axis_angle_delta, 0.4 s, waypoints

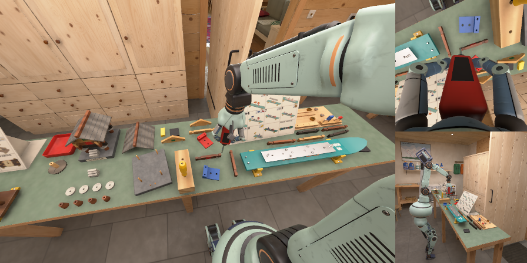R 352 37 235, 0 1 -100, 75 66 1, 39, tips 0 -28 145, 24 16 146, -21 13 145. Base. Head -9 52. Camera 47 199 678, 61 -9 -78, -15 -99 0

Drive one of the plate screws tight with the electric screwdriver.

position: -0.8 -14.9 0.3; rotation: 0.00 0.03 -1.00 18.4; gripper: 2.4; thumb: 0.0 4.1 -2.7; index: -4.6 -3.2 -4.8; middle: 4.4 -2.5 -4.3
base: 0.0 0.0 0.0
